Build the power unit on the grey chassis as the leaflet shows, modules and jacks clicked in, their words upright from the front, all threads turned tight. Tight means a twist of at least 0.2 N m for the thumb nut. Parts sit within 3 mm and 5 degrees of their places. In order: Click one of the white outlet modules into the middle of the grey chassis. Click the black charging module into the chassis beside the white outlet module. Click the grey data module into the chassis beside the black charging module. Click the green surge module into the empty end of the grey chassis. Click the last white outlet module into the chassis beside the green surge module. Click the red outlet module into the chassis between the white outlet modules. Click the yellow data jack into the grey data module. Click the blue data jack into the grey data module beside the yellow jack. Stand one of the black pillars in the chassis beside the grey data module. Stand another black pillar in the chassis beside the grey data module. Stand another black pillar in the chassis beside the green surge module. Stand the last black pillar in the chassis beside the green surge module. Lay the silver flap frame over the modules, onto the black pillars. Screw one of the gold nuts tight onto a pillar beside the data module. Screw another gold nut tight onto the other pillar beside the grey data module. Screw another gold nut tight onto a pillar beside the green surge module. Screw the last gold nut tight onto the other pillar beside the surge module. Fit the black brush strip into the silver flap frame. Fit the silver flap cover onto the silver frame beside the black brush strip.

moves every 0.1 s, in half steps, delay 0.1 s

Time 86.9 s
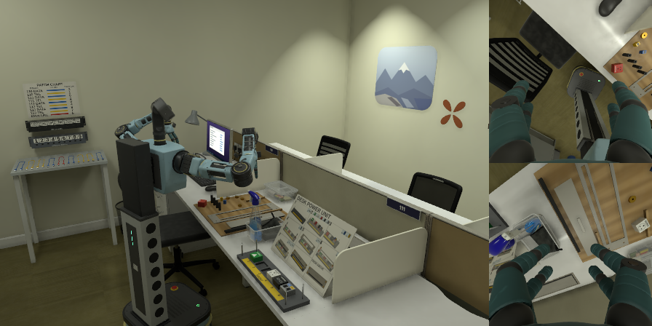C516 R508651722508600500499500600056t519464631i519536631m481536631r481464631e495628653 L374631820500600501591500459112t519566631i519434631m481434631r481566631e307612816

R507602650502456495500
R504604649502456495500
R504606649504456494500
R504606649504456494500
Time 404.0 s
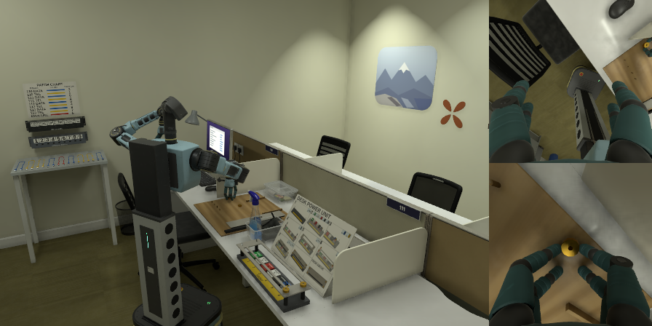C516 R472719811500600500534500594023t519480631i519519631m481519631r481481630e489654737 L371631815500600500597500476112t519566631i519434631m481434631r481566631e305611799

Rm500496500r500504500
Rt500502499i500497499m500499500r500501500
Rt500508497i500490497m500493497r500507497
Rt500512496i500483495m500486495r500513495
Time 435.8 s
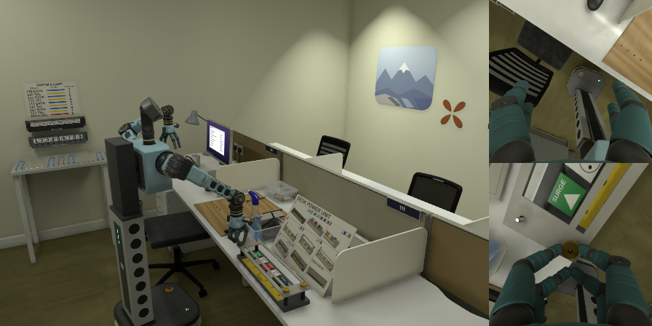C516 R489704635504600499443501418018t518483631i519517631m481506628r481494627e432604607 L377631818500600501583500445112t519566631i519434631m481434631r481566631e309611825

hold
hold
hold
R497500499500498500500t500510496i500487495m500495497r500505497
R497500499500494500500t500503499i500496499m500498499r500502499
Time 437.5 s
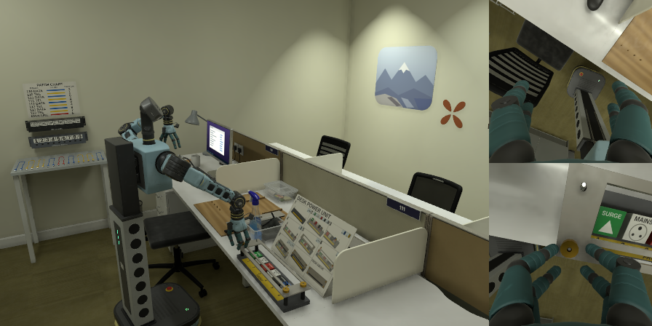C516 R490704628502600504570502428037t518476631i519529631m481523631r481477631e429605606 L377631818500600501583500445112t519566631i519434631m481434631r481566631e309611825

R525500492500342500500i500495500
R527502498500342500500m500504501e522524502
R527502503500342500500m500505501e522526502
R524502508500342500500e525528503
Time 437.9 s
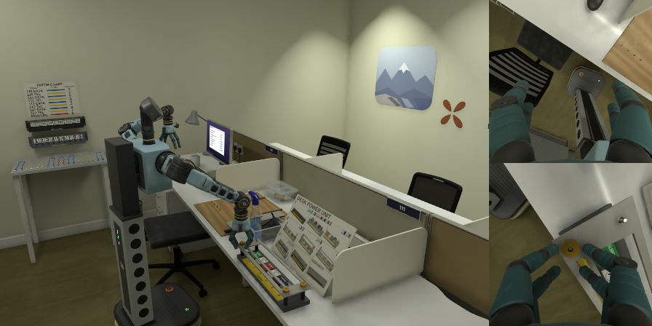C516 R493704627498600504600502504032t518476631i519524631m481521630r481477631e432607606 L377631818500600501583500445112t519566631i519434631m481434631r481566631e309611825

R522500513500342500500
R517500517500342500500
R514500520500342500500m500500501
R510500531500342500500m500501501
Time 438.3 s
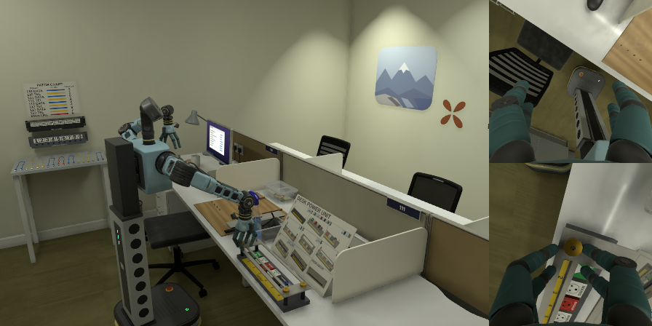C516 R497704627496600501564502577032t518476631i519524631m481521630r481466632e435611607 L377631818500600501583500445112t519566631i519434631m481434631r481566631e309611825

R508502531499340498500r500518498
R505504530498340501500m500503501r500520498
R497504527498340501500r500508499e502508499
R489502521500342500500m500505501r500501500
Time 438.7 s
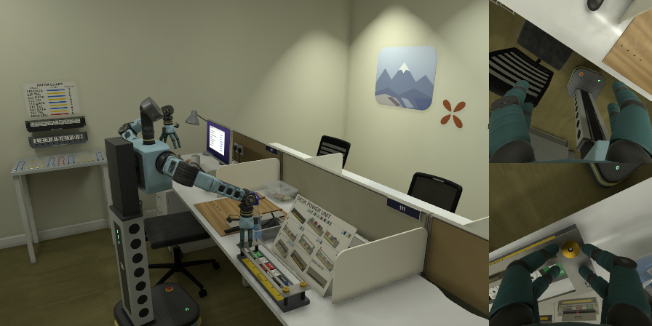C516 R498703633496600498485502599032t518476631i519524631m481520630r481478631e438611608 L377631819500600501584500445112t519566631i519434631m481434631r481566631e309611825

R482502520500342500500m500506502r500498500
R479502517500342500500m500507501
R475502514498342501500m500501500r500499500
R474502510498346501500
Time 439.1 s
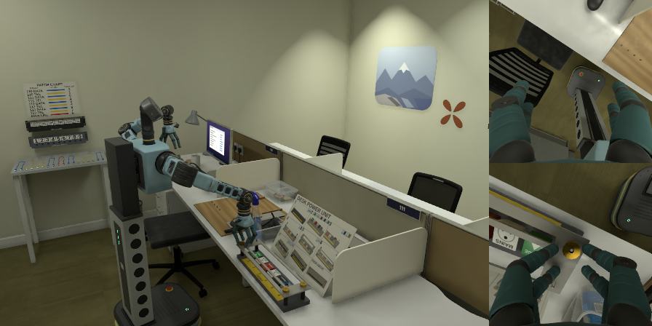C516 R496704636500600496416502554032t518476631i519524631m481525631r481476631e437612607 L377631818500600501583500445112t519566631i519434631m481434631r481566631e309611825

R476502505498366501500
R478502500500394500500e483494496
R487502499501432502500m500499500
hold
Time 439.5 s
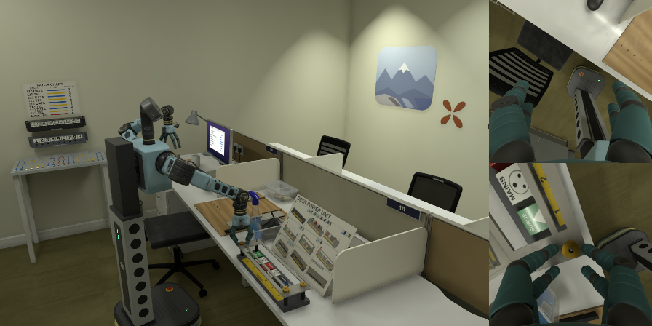C516 R493704637503600496401502488031t518476631i519523631m481524631r481476631e435609607 L377631818500600501583500445112t519566631i519434631m481434631r481566631e309611825

R496500500
hold
hold
Rt500500499
R497500499500500500500t500507499i500495500m500494500r500505500
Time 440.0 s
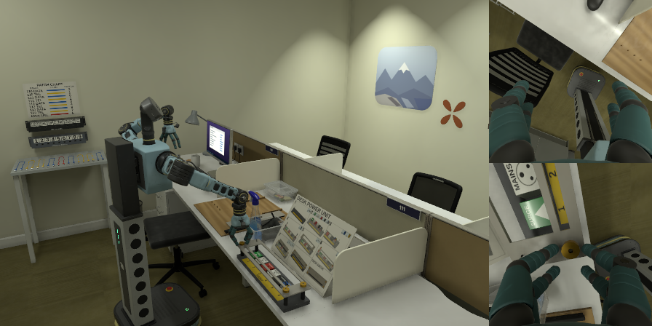C516 R492704636502600496402502478031t518476631i519524631m481524631r481476631e433609606 L377631818500600501583500445112t519566631i519434631m481434631r481566631e309611825

R497500499500498500500t500512500i500488500m500488500r500512500
R498498501500496500500
Rt500505498i500489496m500489496r500510497
R498502501500496500500t500515492i500472486m500478488r500522488
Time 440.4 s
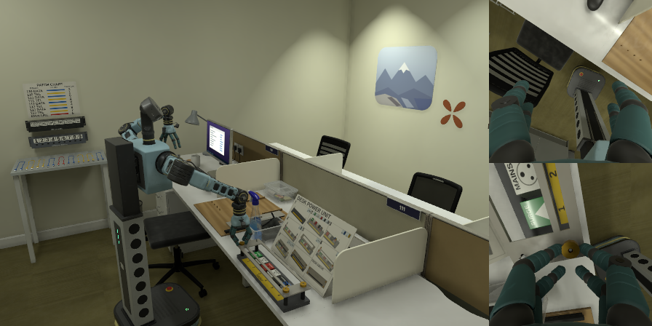C516 R492703637503600496403502477022t518482632i519520633m481514631r481486631e433609606 L377631818500600501583500445112t519566631i519434631m481434631r481566631e309611825

Rt500525485i500460474m500468477r500532478
Ri500459473
Rt500528485i500456471m500473481r500527481
Rm500474482
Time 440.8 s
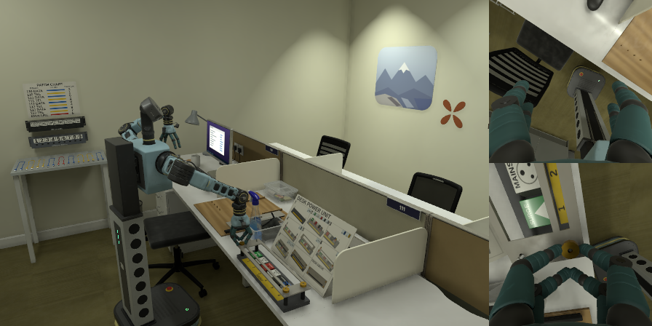C516 R492704636502600496403501475020t519483630i519520632m481504626r481494626e434609607 L377631818500600501583500445112t519566631i519434631m481434631r481566631e309611825

Rt500527486
hold
R498498501500500500500m500474481
Rr500526481
Rm500475481r500525481
Rm500476481
